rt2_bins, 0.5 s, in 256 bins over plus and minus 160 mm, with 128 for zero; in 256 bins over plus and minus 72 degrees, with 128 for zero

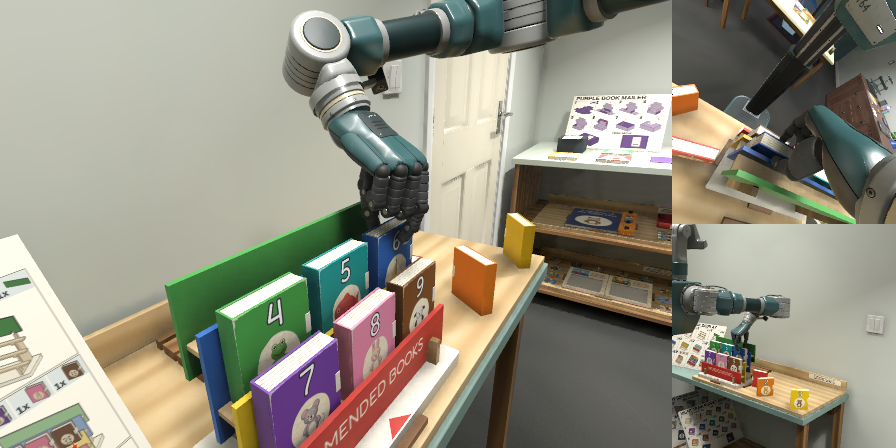R 431 -25 212, 2 3 -100, -100 7 -2, 14, tips 15 26 124, 16 64 125, 6 44 63, -10 43 56, -22 42 51. Base. Camera 219 344 373, 59 -74 -34, -79 -61 -5

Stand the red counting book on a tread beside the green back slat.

0 128 122 143 128 128 128 209 128 129 128 128 128 128 128 128 135 128 127 135 128 127 132 128 128 128
